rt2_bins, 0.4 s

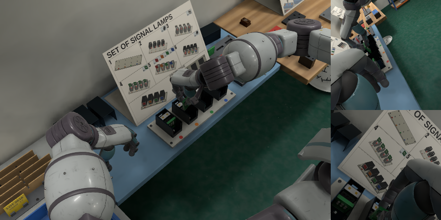R 641 47 124, 2 -13 -99, 100 1 2, 3, tips 22 45 153, 29 68 155, 6 69 154. L 597 381 165, 1 0 -100, 1 100 0, 62, tips 21 -16 153, 30 -99 155, 5 -99 155. Base. Camera 62 722 1173, 44 -44 -78, -71 -71 0

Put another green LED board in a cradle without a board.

0 128 129 123 129 127 127 255 128 128 128 128 128 128 128 128 128 128 128 128 128 128 128 122 128 128 128 128 128 128 128 128 128 128 128 128
